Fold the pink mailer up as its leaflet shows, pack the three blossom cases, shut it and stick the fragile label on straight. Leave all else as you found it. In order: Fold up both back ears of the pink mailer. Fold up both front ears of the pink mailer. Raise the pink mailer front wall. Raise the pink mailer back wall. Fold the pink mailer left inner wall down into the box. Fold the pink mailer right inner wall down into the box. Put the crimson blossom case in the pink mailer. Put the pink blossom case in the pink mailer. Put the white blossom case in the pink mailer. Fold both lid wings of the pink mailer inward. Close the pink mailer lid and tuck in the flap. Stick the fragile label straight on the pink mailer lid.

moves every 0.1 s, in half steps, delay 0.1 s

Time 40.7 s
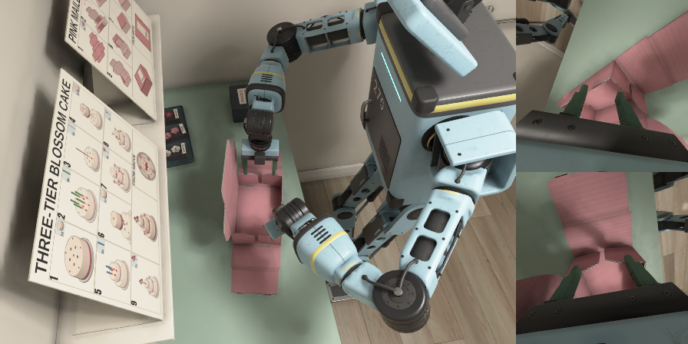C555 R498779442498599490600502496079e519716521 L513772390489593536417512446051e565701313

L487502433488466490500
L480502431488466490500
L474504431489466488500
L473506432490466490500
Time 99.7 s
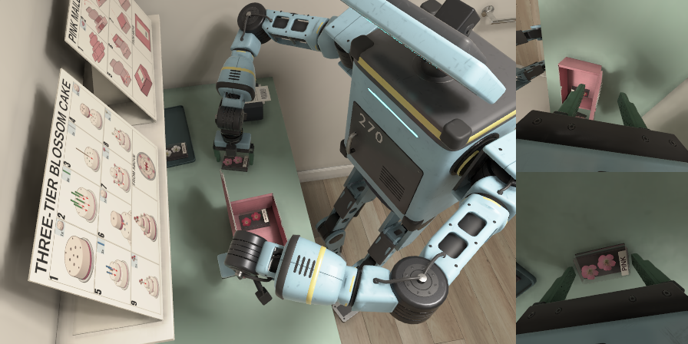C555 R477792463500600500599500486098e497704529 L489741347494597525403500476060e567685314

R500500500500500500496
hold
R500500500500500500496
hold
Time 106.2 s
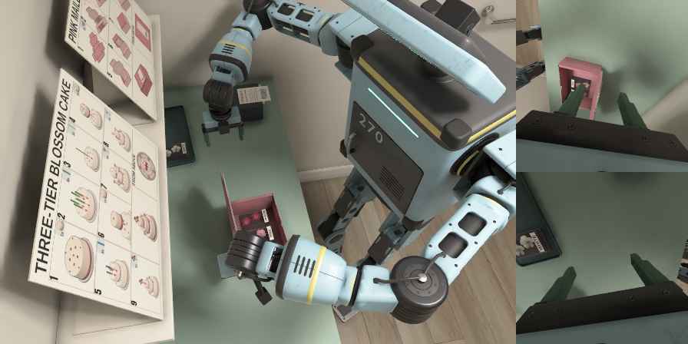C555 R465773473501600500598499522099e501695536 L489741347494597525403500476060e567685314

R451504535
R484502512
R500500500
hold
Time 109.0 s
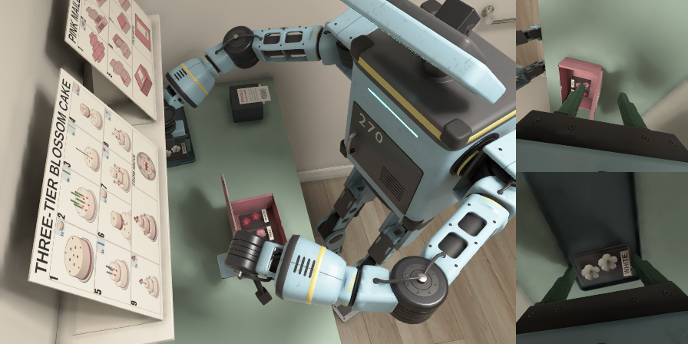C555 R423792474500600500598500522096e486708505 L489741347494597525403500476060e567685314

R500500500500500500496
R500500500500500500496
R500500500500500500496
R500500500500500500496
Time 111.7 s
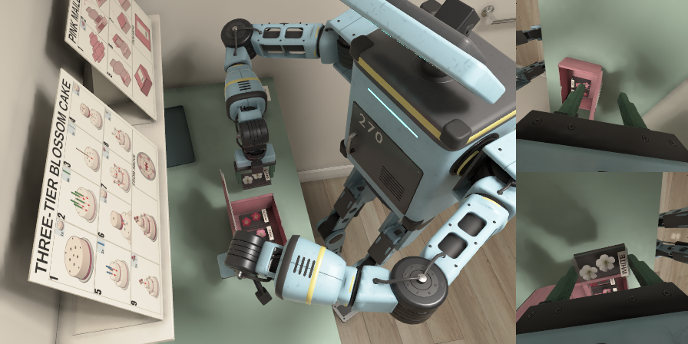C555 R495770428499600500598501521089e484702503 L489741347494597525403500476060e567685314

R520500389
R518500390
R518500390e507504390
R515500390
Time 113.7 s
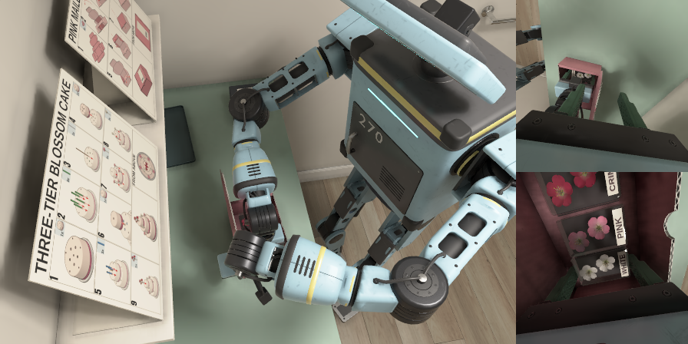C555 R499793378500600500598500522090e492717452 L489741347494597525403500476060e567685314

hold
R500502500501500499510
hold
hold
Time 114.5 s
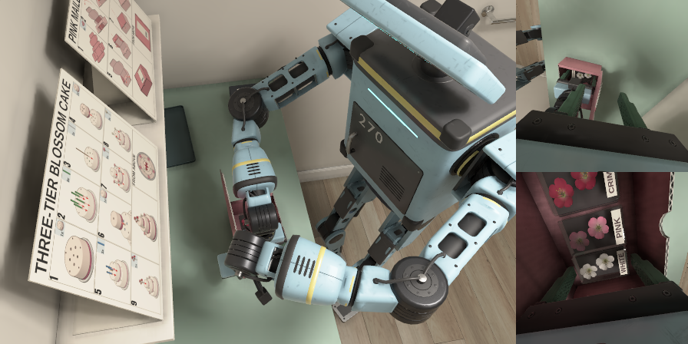C555 R499787378500600500598500522099e491715452 L489741347494597525403500476060e567685314

R497402508497500500500
R496416531489500497500
R489438562479500495500e465472603
R483456587473500492500
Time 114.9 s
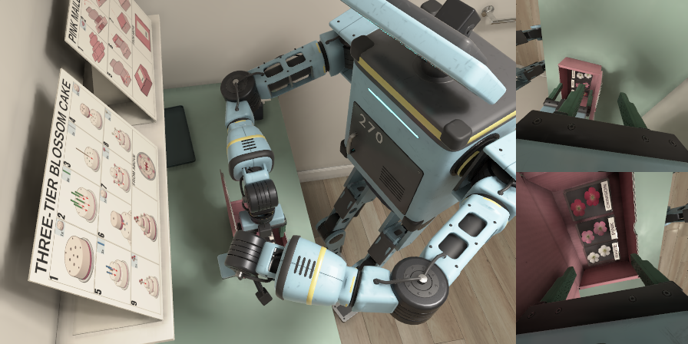C555 R498769385501600492598501522099e484707465 L489741347494597525403500476060e567685314

R481460594471502492500
R481462594471502492500
R481460591469500493500
R481460591471500492500
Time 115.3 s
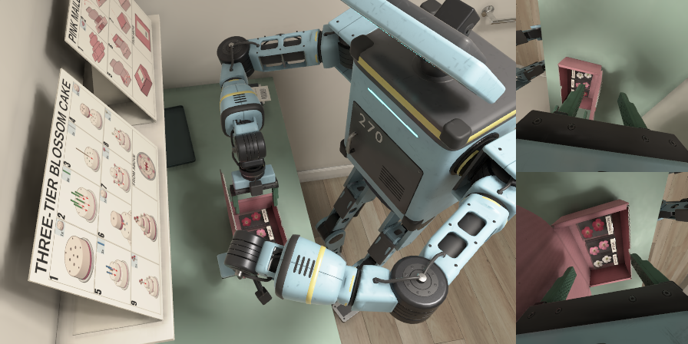C555 R494760406506595469598501521099e484705499 L489741347494597525403500476060e567685314

R480460595469500490500
R480460595468500492500
R478460594469500493500
R464462585472502493500
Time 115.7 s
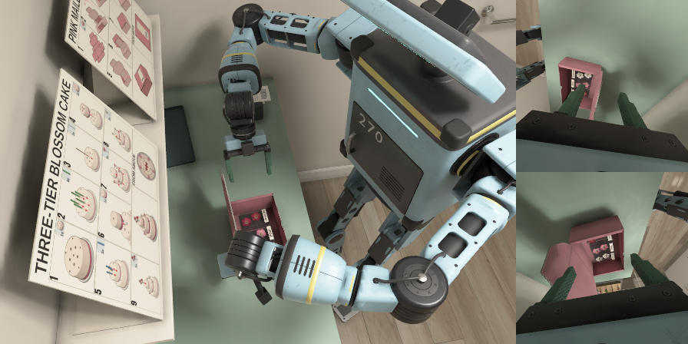C555 R490751426511585449598500522099e497699530 L489741347494597525403500476060e567685314

R442466567475502493500
R421478535482500495500 L500512503
R410498497e481504479 L497532508
R426520468497500500500e462516453 L495548515500502500500
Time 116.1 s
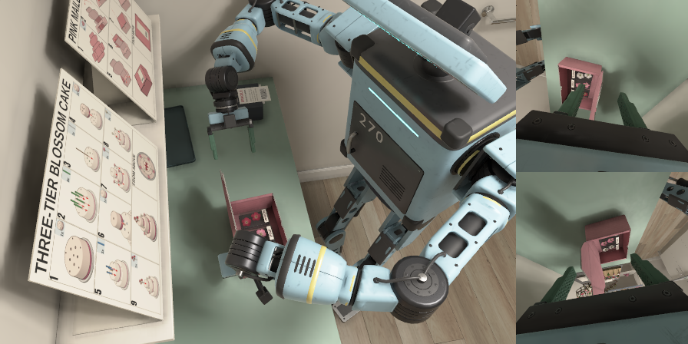C555 R475747435514577438598500522099e502696537 L489743348494597525403500476060e566687314

R458538455 L495552515
R488548454501500501500 L497548517
R506552456 L498548518500502500500
R508540468 L498536513
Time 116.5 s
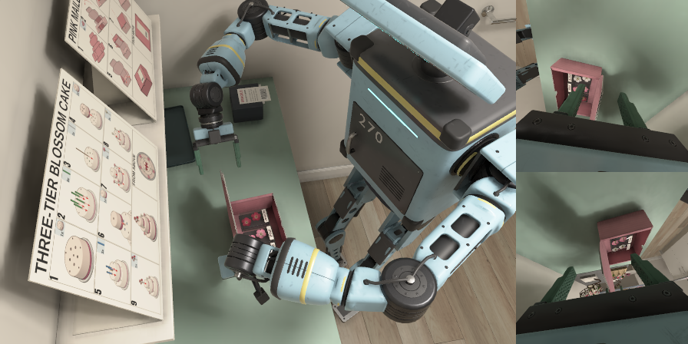C555 R470756425514577437598500522099e495702527 L488754352494597525403500477060e564693316

R505520485 L500518506
hold
R501500501
L500502500
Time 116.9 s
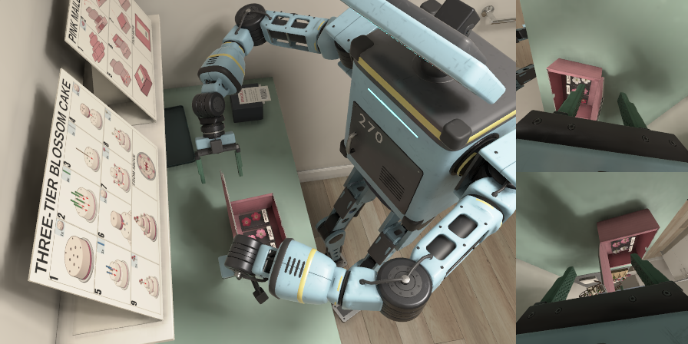C555 R471758423514577438598500522099e495703526 L488757353494597525403500477060e564694317

R499500499 L499502499
R497500497 L500500497 B499501498
R495500494500498500500 L500498494500498500500 B499502496
R495500491 L502498493 B498503494
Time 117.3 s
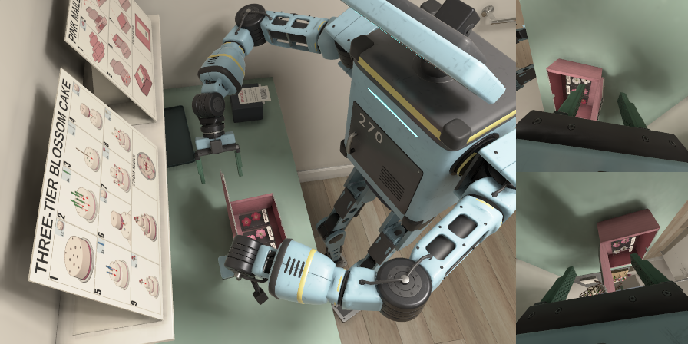C555 R470759423514577438598500522099e495703525 L488757352494597525403500477060e564694317

R493498487500496500500 L502500490500496500500 B497504492
R492500486500496500500 L500502489500496500500 B497505489
R491500484500496500500 L502500487500494500500 B497506487
R486500483500494500500 L502500485500494500500 B496506486
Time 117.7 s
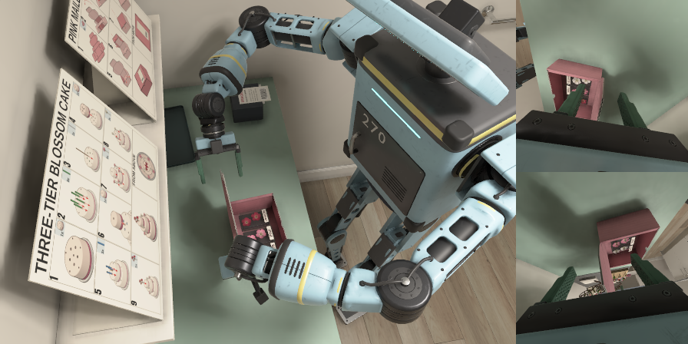C555 R471759423514577438598500521099e499704524 L488757352494597525403500477060e564694315

R485500478500492500500 L501500483500494500500 B495507485
R485500478500492500500 L501500483500494500500 B495508483
R485500475500494500500 L502500482500492500500 B494509481
R483500472499492501500 L504500477500492500500 B494509480
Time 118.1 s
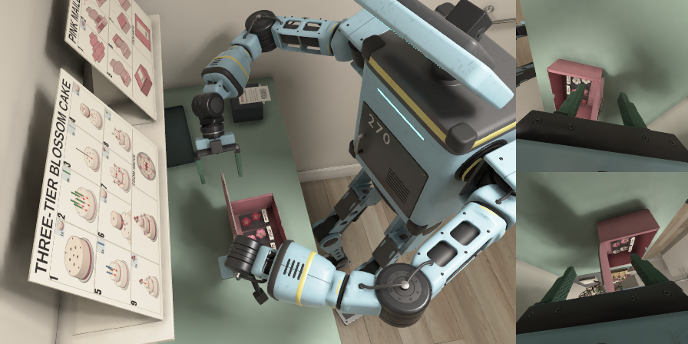C555 R471759423514577438598500522099e504706521 L488757352494597525403500477060e563694314

R481500471499492501500 L504500477500492500500e510492488 B494510479
R478500471500492500500 L501498477500490500500 B494511478
R480500470501492501500e480498458 L502500476500490500500 B493511477
R480500470501490501500e479498457 L504500475500490500500 B493511476
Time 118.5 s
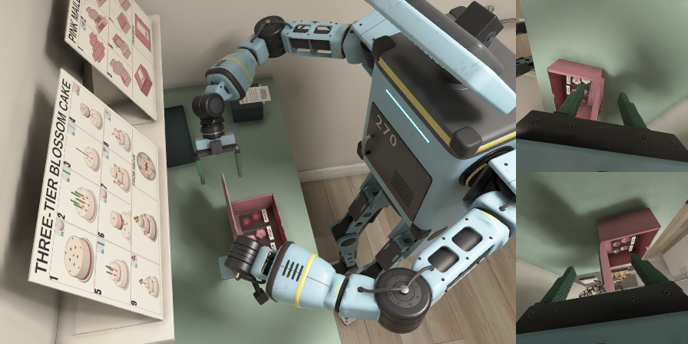C555 R470759422514577437598500522099e509707517 L488757352494597525403500477060e562693311

R480500470500490500500 L504500475500490500500 B493511476
R479502468500490500500 L502502476500490500500 B493511476
R477498467500490500500 L501500475500490500500 B493511476
R479498468500492500500 L502498476500492500500 B493511476
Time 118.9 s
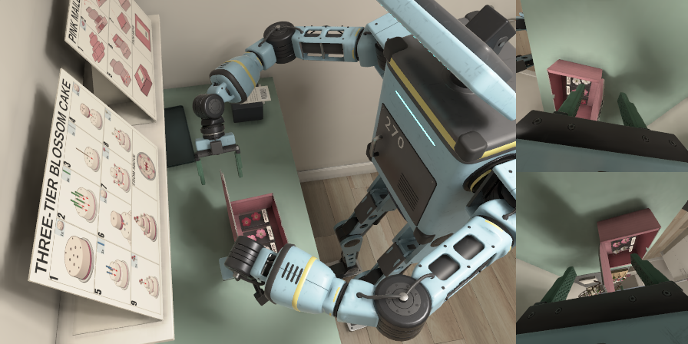C555 R471759422514577438597500522099e516708511 L488757352494597525403500477060e562693308

R480502470500492500500 L504500475500492500500 B493511477
R480500470501490501500 L502500476499490501500 B493511477
R481500471501490501500 L501500477500490500500 B493510478
R481500474500492500500 L502500476500492500500 B494510479
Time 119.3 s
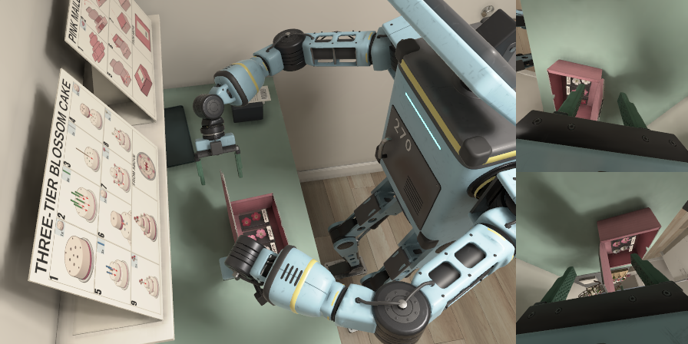C555 R471758422514577438597500522099e523709503 L488757352494597525403500477060e560693305

R483502475500494500500 L502502479500492500500 B494509480
R483500475500494500500 L502502482500492500500 B494509481
R484500477500492500500 L502500482500494500500 B495508483
R485500478499494501500 L502498485500494500500 B495507484
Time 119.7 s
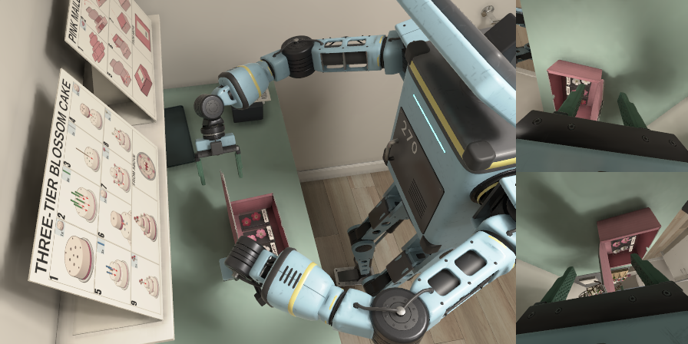C555 R471759422514577438598500522099e528709496 L488757351494597525403500477060e559693302

R485500481499494501500 L501500486500494500500 B496507485
R488500487500496500500 L500500489500494500500 B496506488
R491500487501496501500 L500500489 B497505490
R495502488 L502500490500498500500 B497504492
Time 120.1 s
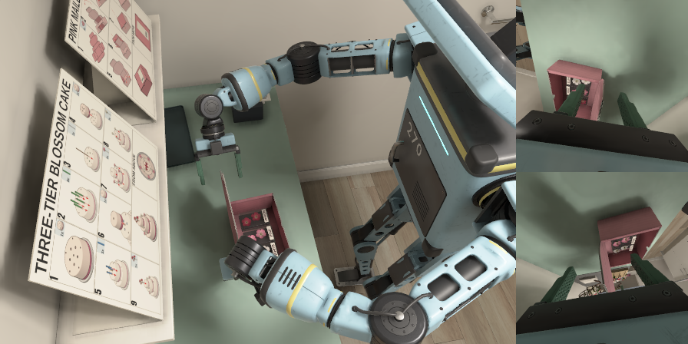C555 R471758422514576437598500522099e532708489 L488757351494597525403500477060e558693300

R495500491500498500500 L502500496500498500500 B498503493
R496500496 L500500497 B499502495
R497500497
hold
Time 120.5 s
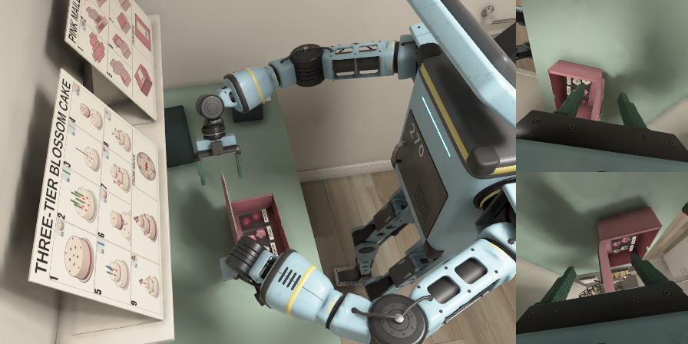C555 R471758422514577437598500522099e534708486 L488757352494597525403500478060e558693299

hold
hold
R498500504500498500460 L498500504500500500460
R498500507500496500460 L496500507500498500460
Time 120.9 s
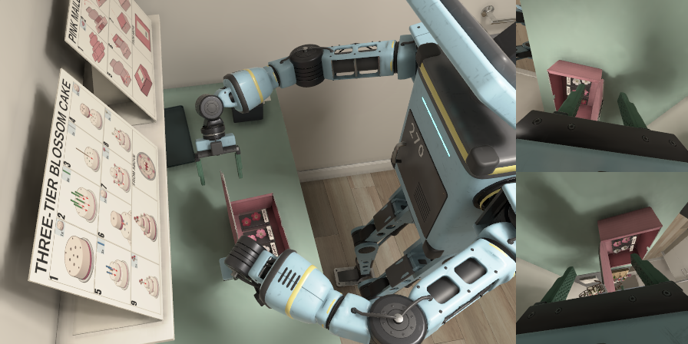C555 R471759422514577437597500522097e534708485 L488757352494597525403500477052e557693299

R498498504500496500460 L497500506500498500460
R500498503500498500460 L498500504500500500462
R501500499500500500460
R501500499500500500460
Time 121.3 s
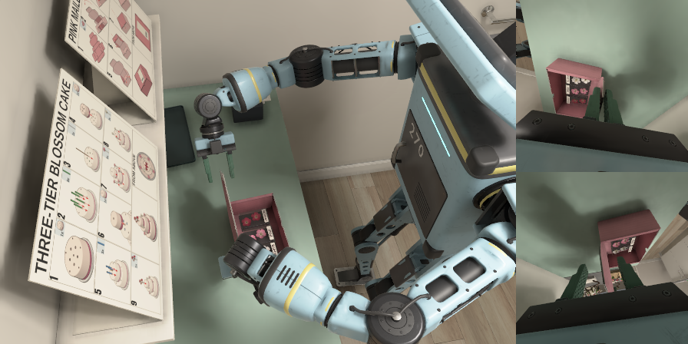C555 R471758423515577438597500524047e534708485 L488757353494597525403500477003e557693300

R500500500500500500460
hold
hold
R500502500500502500500 L501500499500498500500
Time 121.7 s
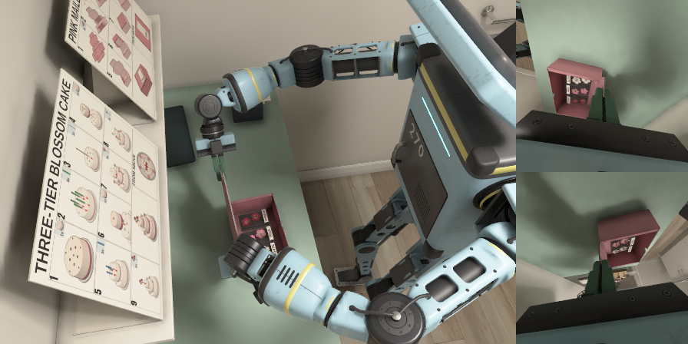C555 R471758423515577438597500524002e534708485 L488757353494597525403500477002e557693300

R506502500500516500500 L507500502499484501500
R513502502499532501500 L513500505500468503500
R520502504499538501500 L518500508500462503500
R520502504499538501500 L517500509500462503500
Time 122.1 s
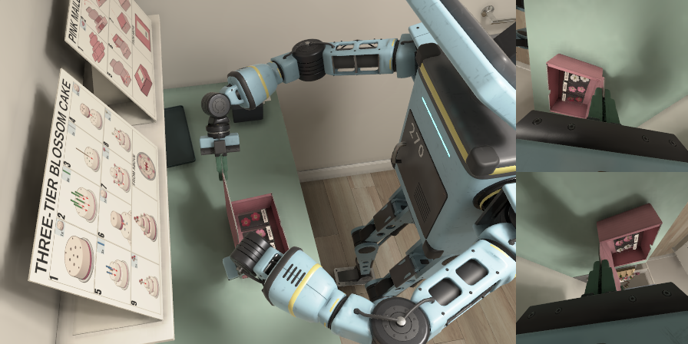C555 R472758423504577436600501508002e536709493 L490757353489597524408499462002e558692298

R520502501497540503500 L514500509501460504500
R520504498497540503500 L514500509501460504500
R520504498497538503500e521488546 L515502510501460504500e507488490
R520504498497536503500 L514502512501462504500
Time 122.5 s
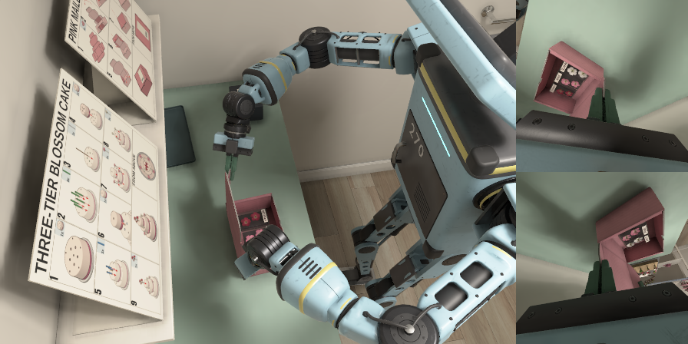C555 R477759423480575437597505475002e543709510 L494757355478596519425496434002e561691294

R520504495497538503500 L514502512501462504500
R519506494496538501500 L512502513501460504500
R520506492496536501500 L512502513503460506500
R519506491496536501500 L511502515503462506500
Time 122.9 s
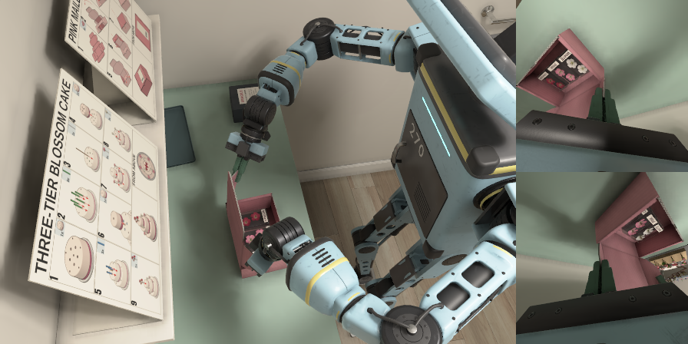C555 R480759422462573442587507452002e546707514 L496757358471595513444494417002e562690293

R517508489496536501500 L509502516503462506500
R517508489496538501500 L509504516503462506500
R516508488494538500500 L508504517504462507500e488502514
R515510486493536501500 L508504517504462507500e487502518
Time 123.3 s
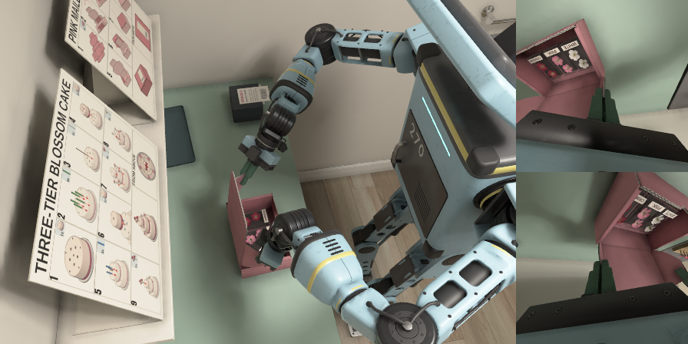C555 R484759420444569453569507428002e548713515 L498758361464593505470494405002e561691295

R513510485494536503500 L506504519503462509500
R513510485491536503500 L506504519503464509500
R513510485490536504500 L506506519505464512500
R513512485491536505500 L506508519507464513500
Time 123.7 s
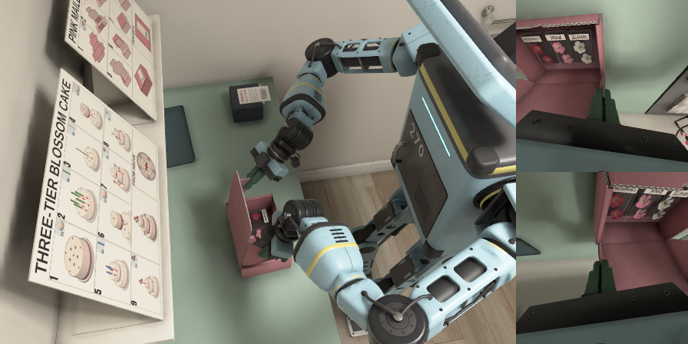C555 R487760418428562469543504410002e550725508 L500759365456590495503496400002e557693299

R512514486490534507500e504542461 L505510520505466514500
R512516486488532511500e508542462 L506512519504468519500
R515520489487526518500 L511516517502476523500
R514524492488518522500 L514520515499482528500
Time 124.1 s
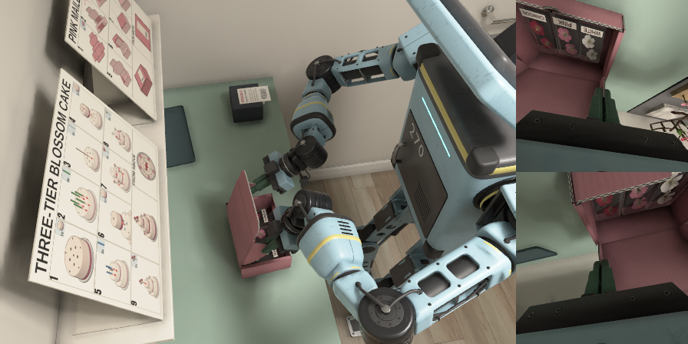C555 R490763416416551483520499402002e552735500 L502761368446583486527501404002e555698304

R516528496488508528500 L517524512496490534500e495530518
R514530501490500531500 L517528509492500535500e498530515
R511526506496492528500 L514524503488510528500e501522510
R508522506503486521500 L513518499485516519500
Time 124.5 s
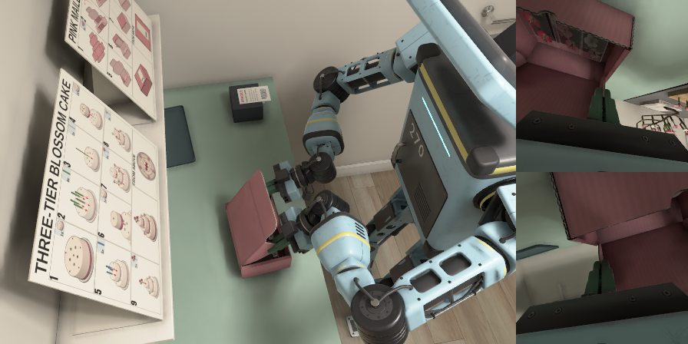C555 R492767416406531483517496402002e558742500 L505766369430569481530504405003e555703307

R504514504505488512500 L507510499490514510500
hold
hold
hold
L500502503500502500540
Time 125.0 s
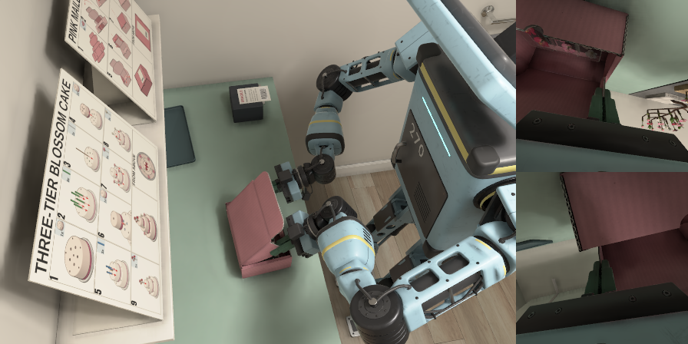C555 R493768417405523478523500403002e561742503 L506767369424563482524501403002e555705307

L500502503500502500540
L499502501499502499540
L499502499499500499527
hold
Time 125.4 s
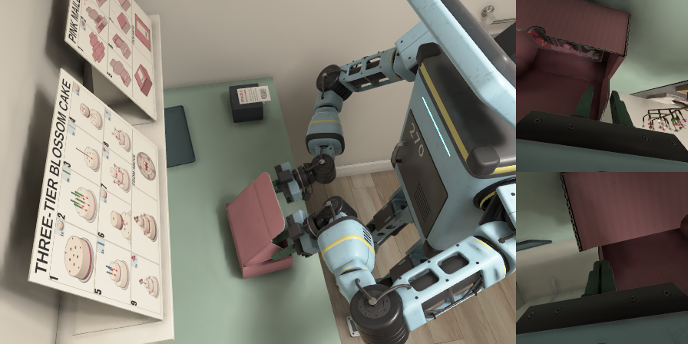C555 R493768416406523477524500403002e561742503 L506767369424563482523500403038e555705307

hold
L515486502
L542464510
L557452515497508497500e496478496
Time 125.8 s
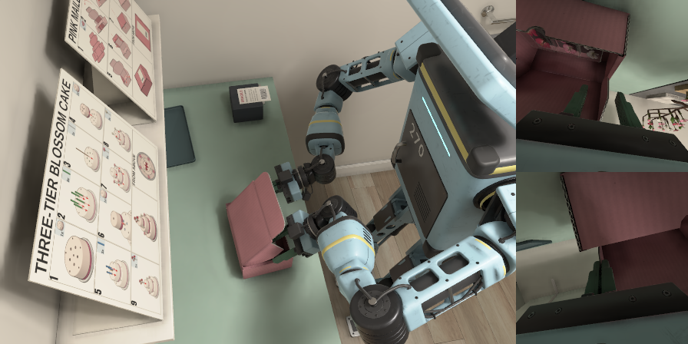C555 R493768416406523477524500403002e561742503 L508767369425563482523500403050e555705307

L556454513489518491500e496464493
L551460510485526487500e498458489
L545464510485530484500
L539468510484530482500
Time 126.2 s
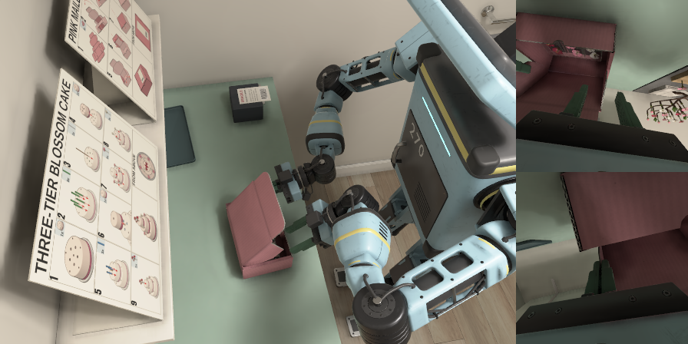C555 R493768416406523477524500403002e561742503 L521756372427567488508492401050e555696304

L532464511485530484500
L524462511485530484500
L511458512485530484500
L498456513485530484500e503440494
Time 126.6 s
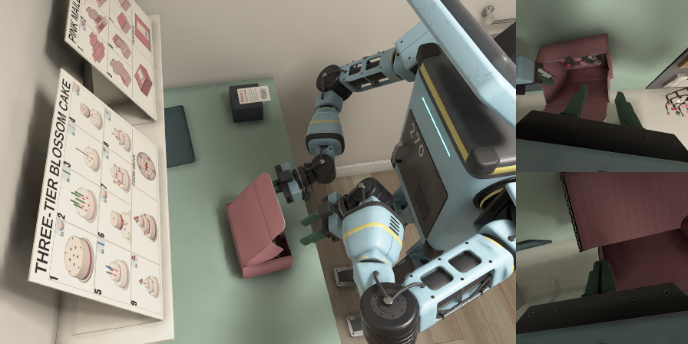C555 R493768416405523477524500403002e561742503 L527748375434575496484480403050e555686302

L490452512485530484500
L487452512485528484500
L485450514485528484500
L484454512485530484500
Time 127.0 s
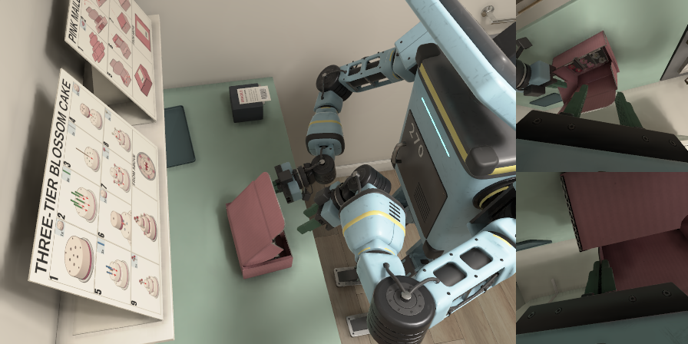C555 R493768416405523477524500403002e560743503 L526737377443582501460473412050e557674302

L480460511485530484500
L471470510485530484500
L463482510485532484500
L456490508485532484500
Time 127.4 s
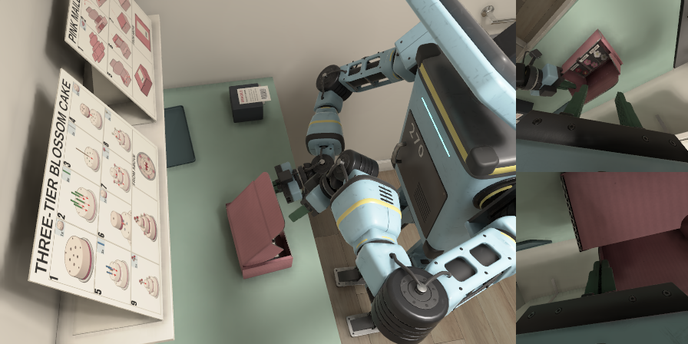C555 R493768416405523477524500403002e560743503 L521730380452588503441470425050e557669303

L452496507485530484500
L450500505484530485500
L450500508484530485500e485494536
L450500508485530484500
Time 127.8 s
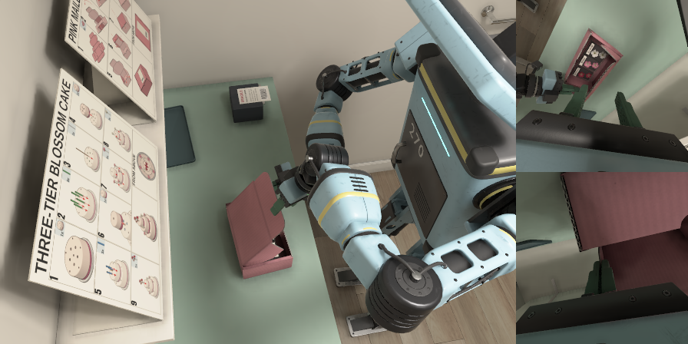C555 R493768416405523477524500403002e560743503 L510729382465594502420471447050e554667310

L449498507485530484500
L450508505484530485500
L452516507485530487500
L470534509489522488500
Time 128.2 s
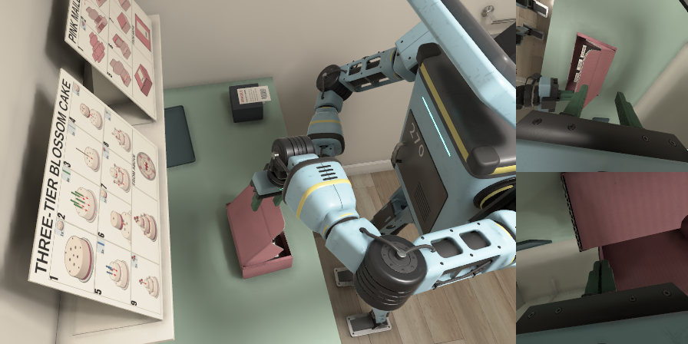C555 R493768416405523477524500403002e561742503 L499729383476597497408477470050e550669320

L501554513
L525566512e494524503
L534564510500502500500
L527564505499502501500
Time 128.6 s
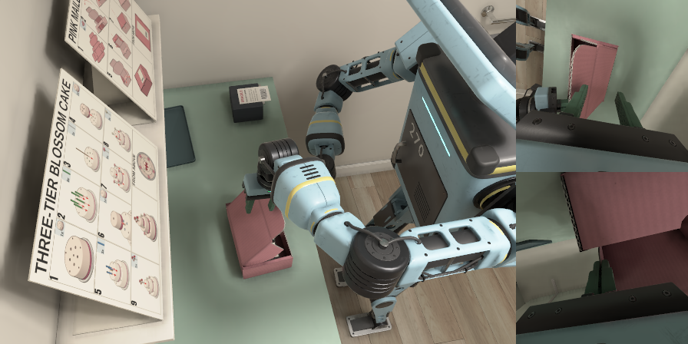C555 R493768416405523477524500403002e561742503 L499739386480598495405480477050e548674322

L510570502498500507500
L490572495497498514500
L471560492495500521500
L471542492495500518500
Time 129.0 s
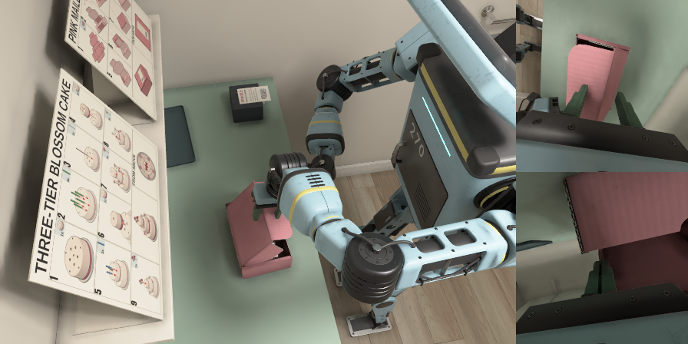C555 R493769417406524477524500403002e561743503 L502752386476597495406475477051e547680322

L483522494
hold
R503500500497498500500
hold
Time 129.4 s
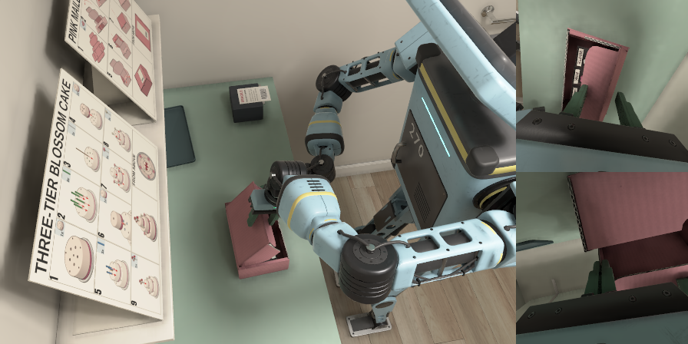C555 R493769417406525478523501403002e560742502 L499758385469595493408468478051e547682323

L499500499500500503464
hold
hold
L494500497
